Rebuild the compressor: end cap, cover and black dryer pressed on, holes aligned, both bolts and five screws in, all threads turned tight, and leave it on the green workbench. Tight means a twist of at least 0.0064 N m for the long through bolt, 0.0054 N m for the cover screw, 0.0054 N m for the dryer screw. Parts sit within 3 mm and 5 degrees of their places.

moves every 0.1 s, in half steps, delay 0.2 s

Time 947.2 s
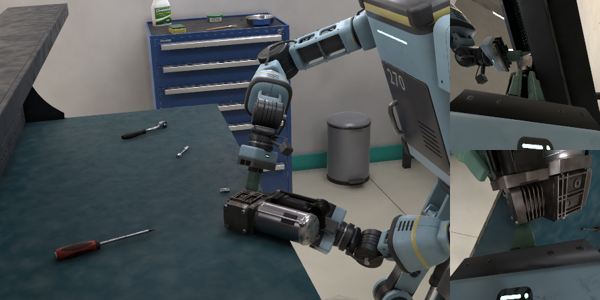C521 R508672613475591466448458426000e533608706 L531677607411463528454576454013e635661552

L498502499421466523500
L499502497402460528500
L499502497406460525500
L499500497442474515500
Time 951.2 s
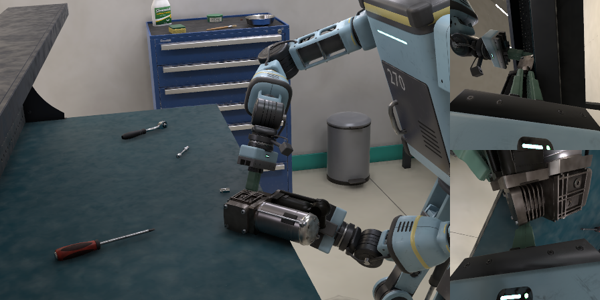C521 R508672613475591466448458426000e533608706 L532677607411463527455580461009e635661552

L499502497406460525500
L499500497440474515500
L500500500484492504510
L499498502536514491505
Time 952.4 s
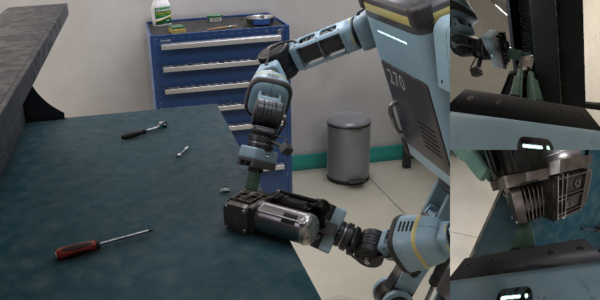C521 R508672613475591466448458426000e533608706 L532677607411463527455578457008e636661553

L499502497406460525500
L499500497442476515500
hold
L500500500496496502500
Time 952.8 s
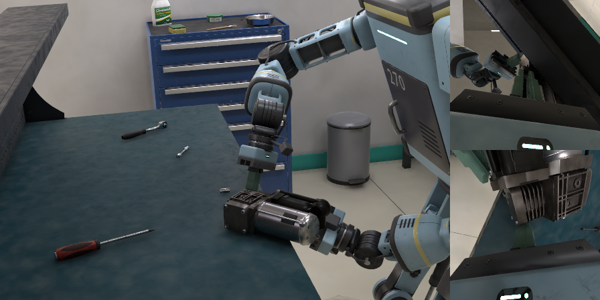C521 R508672613475591466448458426000e533608706 L531677607411463528462524411009e639661559

hold
hold
L499498502539518489510
L500498504582534477505
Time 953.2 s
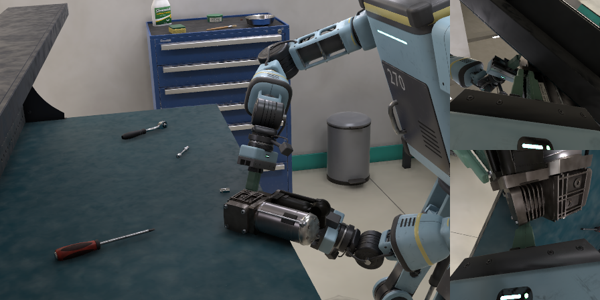C521 R508672613475591466448458426000e533608706 L531677607411463527464520409008e639661560

L501496503597540474500
L502498501592538475500
L500498500559524484500
L500498500516506496486
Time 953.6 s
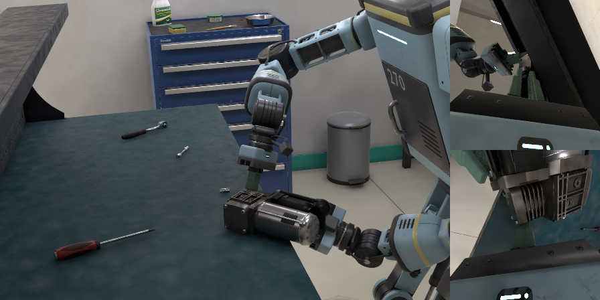C521 R508672613475591466448458426000e533608706 L531677607411463528454571446013e636661553

L500502500463484511500
L498502499419468522500
L498502496402460528500
L499502497406460525500
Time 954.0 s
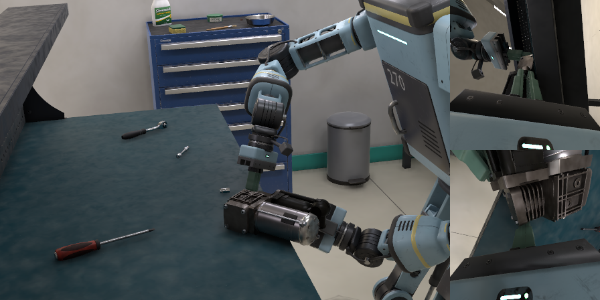C521 R508672613475591466448458426000e533608706 L531677607411463527454574451008e636661554

L499500497441474516500
L500500500484492504510
L499498502536514491505
L497496498580532480500
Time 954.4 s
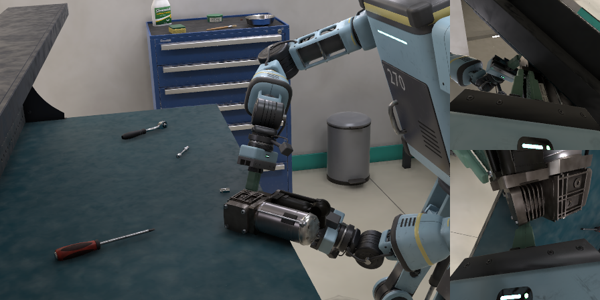C521 R508672613475591466448458426000e533608706 L531677607411463528463520409009e639661559

L500498500598540472500
L502498501593538474500
L503498502559524484500
L502500501516508496486
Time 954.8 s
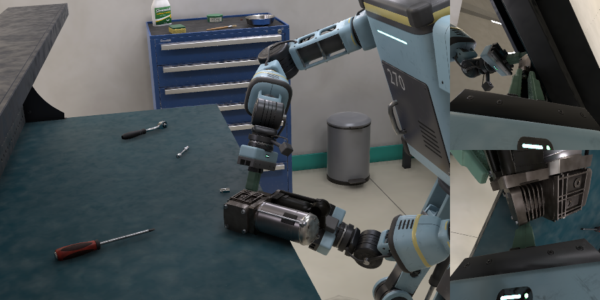C521 R508672613475591466448458426000e533608706 L531677607411463527454571446013e636661553

L498502499463486511500
L498502499419466522500
L498502496402458528500
L499502497406460525500
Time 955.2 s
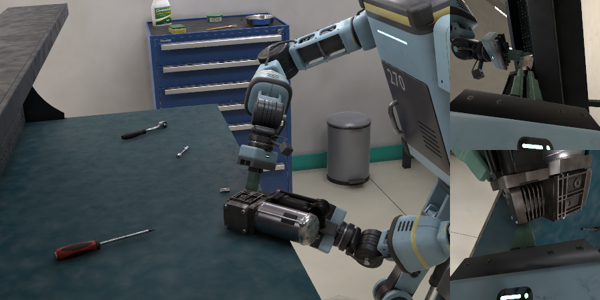C521 R508672613475591466448458426000e533608706 L531677607411463528454568443008e637661555

L499500497441474516500
L500500500484492504510
L499498502536514491505
R502500501 L499498497579530477500
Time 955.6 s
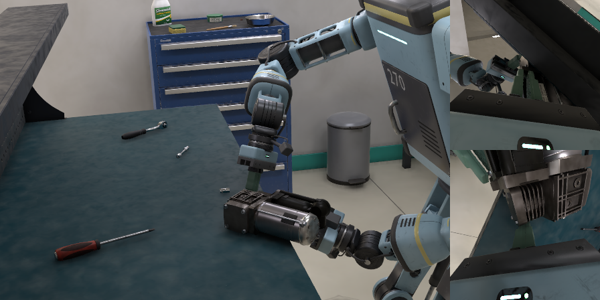C521 R508672613475591466448458426000e533608706 L531677607411463528463521410009e639661559

L500496500598540472500
L502496501594538475500
R503500499 L501498503559524484500
L501500503515508495486
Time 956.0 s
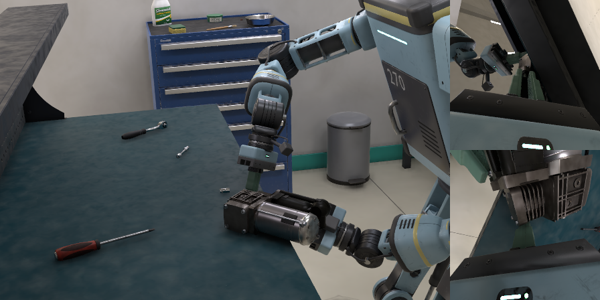C521 R508672613475591466448458426000e533608706 L531677607411463527454571446014e636661553

L498502499463486511500
R501500498 L498502499420466525500
L498502496402458528500
L499502497406460525500
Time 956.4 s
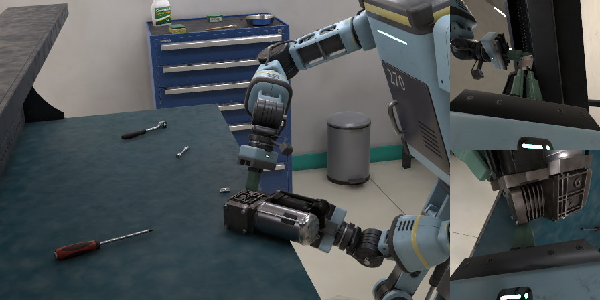C521 R508672613475591466448458426000e533608706 L531677607411463528454568444008e637661555

L499500497440474515500
L500500500484492504510
L499498502536514491505e491502483
L499496502578532479500
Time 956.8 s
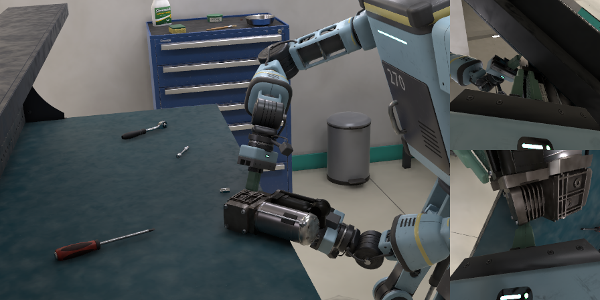C521 R508672613475591466448458426000e533608706 L531677607411464528463520409008e639661560

L500496500597540474500
L502498501594538475500
L502500501559524484500
L502500501515506495486
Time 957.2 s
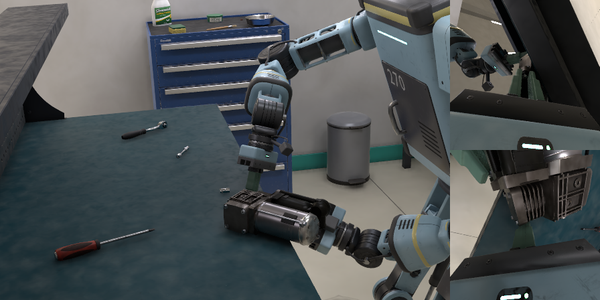C521 R508672613475591466448458426000e533608706 L531677607411463528454564439014e636661554

L500502500462486510500
L498502499421468523500
L498502496402460528500
L499502497406460525500
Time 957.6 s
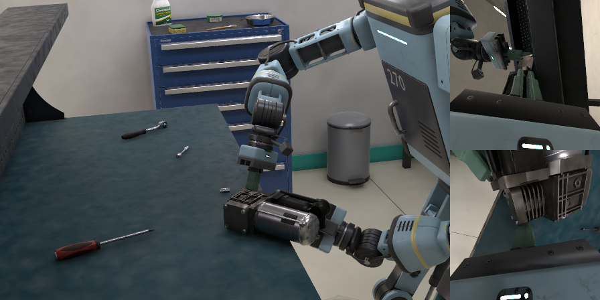C521 R508672613475591466448458426000e533608706 L531677607411463528454574450008e636661553

L499502497442474515500
L500500500480490507500
hold
hold
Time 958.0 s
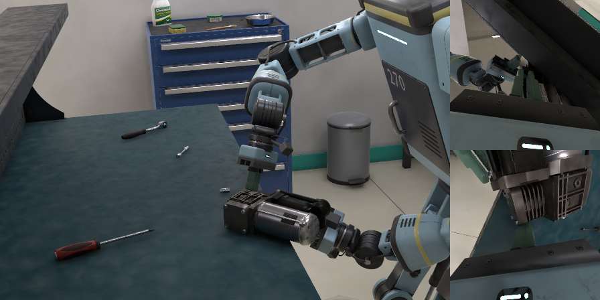C521 R508672613475591466448458426000e533608706 L531677607411463528463522410009e639661559

L499498502541516490510
L501498503583532478505
L501496503597538474500
L501496503592538475500
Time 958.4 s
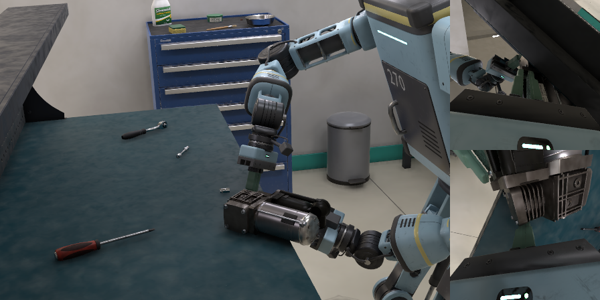C521 R508672613475591466448458426000e533608706 L531677607411463528458541419018e637661556

L500498500559524484500
L500500500515506495486
L498502499462484510500
L497502498419468522500
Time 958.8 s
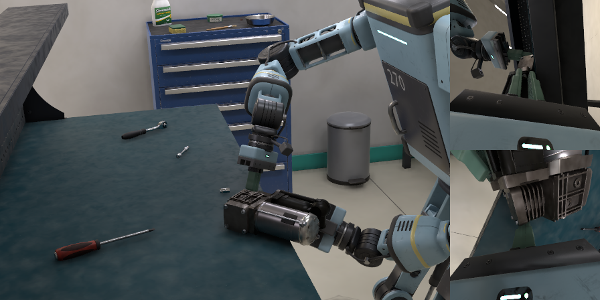C521 R508672613475591466448458426000e533608706 L531677607411463527455581462013e635661553

L498502496402460528500
L498502496406460525500
L499500497440474515500
L498500499484492504510
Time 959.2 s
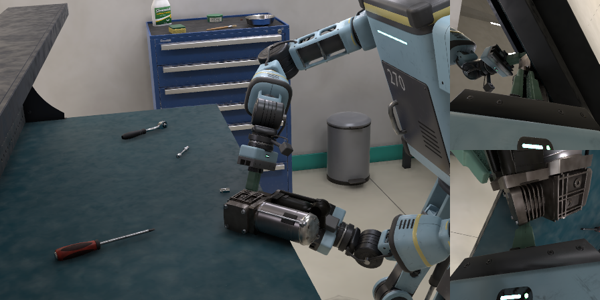C521 R508672613475591466448458426000e533608706 L531677607411463527459536416009e639661559

L499498502537514492505
L497496501581530478500
L499496502598540472500
L502498501594540475500
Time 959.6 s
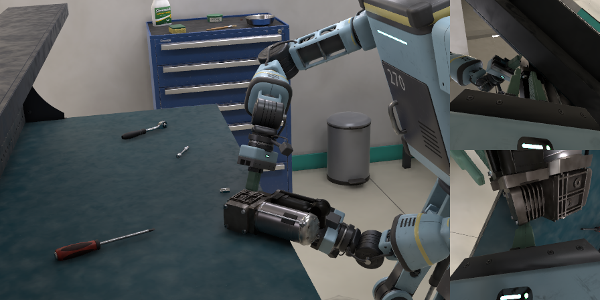C521 R508672613475591466448458426000e533608706 L531677607411463527458540418013e638661557

L502498501559524484500
L502500501515506495486
L500500500463486511500
L498502499421468523500
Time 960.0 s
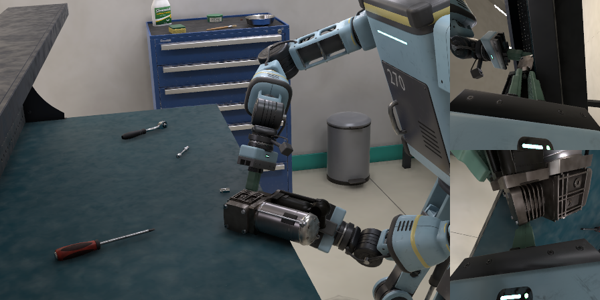C521 R508672613475591466448458426000e533608706 L531677607411464527456581462010e636661553

L498502496402460528500
L498502496406460525500
L499500497440474515500
L498500499484492504510
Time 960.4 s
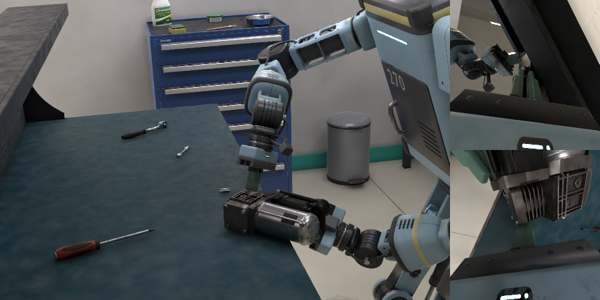C521 R508672613475591466448458426000e533608706 L531677607411463528457545422009e638661557

L499498502536514491505
L499498497580530480500
R500500500 L500496500597538474500
L502498501594538475500
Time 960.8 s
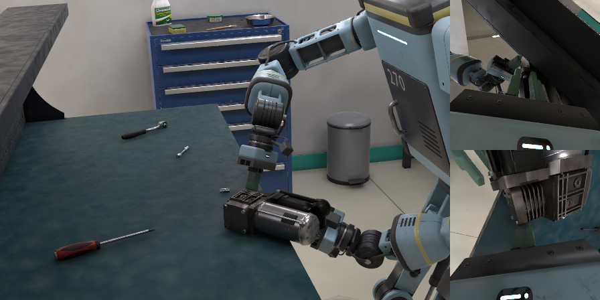C521 R508672613475591466448458426000e533608706 L531677607411463528458540418014e638661557

R501500498 L502498501561526483500
L500500500515508495486
L498502499462484510500
L498502499421466523500
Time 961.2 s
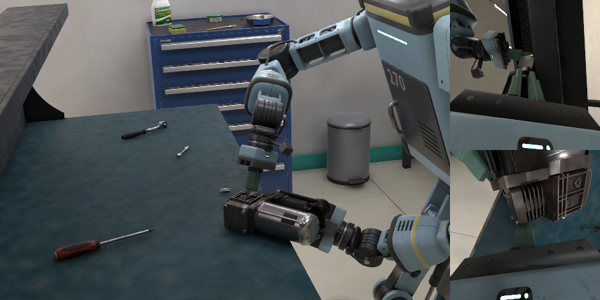C521 R508672613475591466448458426000e533608706 L531677607411463527455581462010e636661552

L497502498402460528500
L498502496406460525500
L499500497440474515500
L498500499484492504510
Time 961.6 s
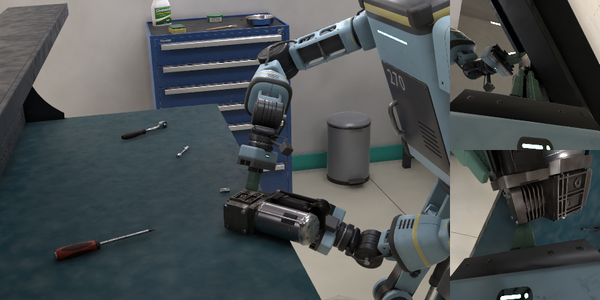C521 R508672613475591466448458426000e533608706 L531677607411463528457545422009e638661557

L499498502537514489505e491502483
L498496499581530478500
L500496500597540474500
L502498504594538475500
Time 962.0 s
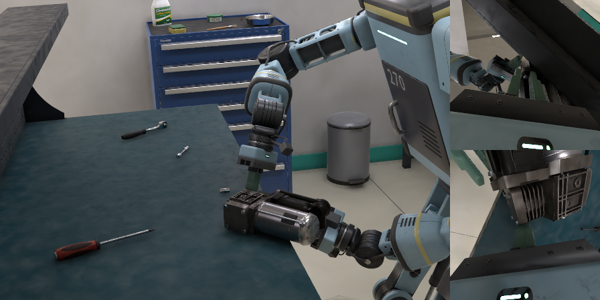C521 R508672613475591466448458426000e533608706 L531677607411463527458540418013e637661556

L502500501559524484500
L502500501516508496486
L498502499463486511500
L498502499419466522500
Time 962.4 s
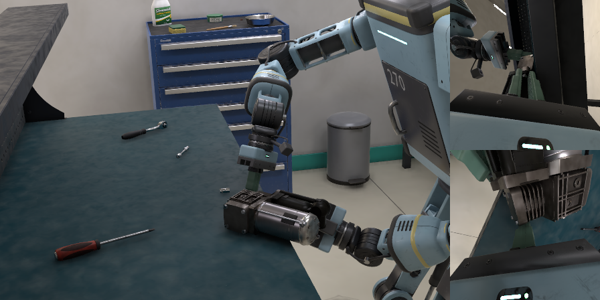C521 R508672613475591466448458426000e533608706 L531677607411463527455581462010e635661552

L498502496400458527500
L498502496406460525500
L499502497442476515500
L498500499479490504500
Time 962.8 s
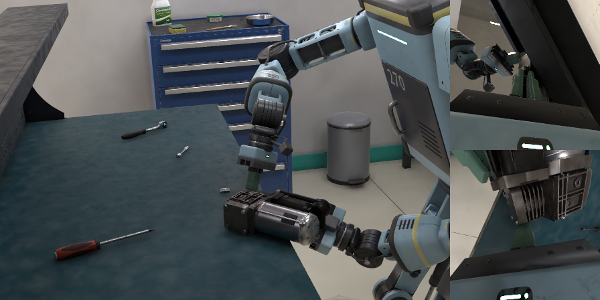C521 R508672613475591466448458426000e533608706 L531677607411463527459536416008e638661558

hold
L498500499499498502500
hold
hold
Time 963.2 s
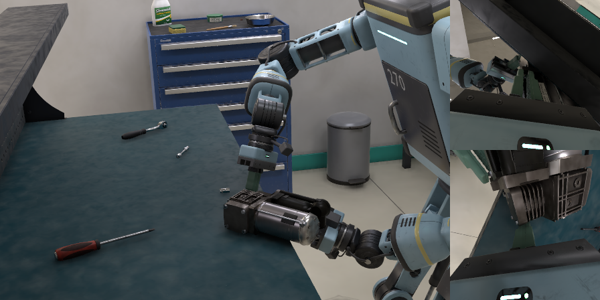C521 R508672613475591466448458426000e533608706 L531677607411464527464520409008e639661559

L499498502542516488510
L500496504585534479505
L500494504600540473500
L501498503594538475500
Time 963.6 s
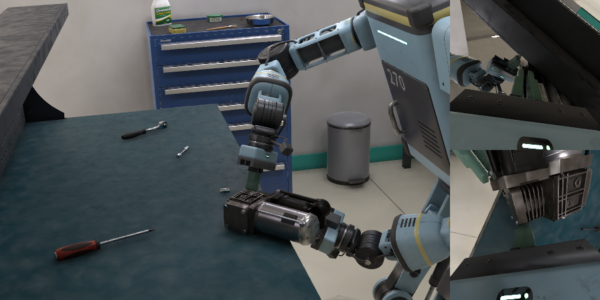C521 R508672613475591466448458426000e533608706 L531677607411463527458541419013e637661556

L502498501559526484500
L500500500514508497487
L498502499463484511500
L498502499421466523500
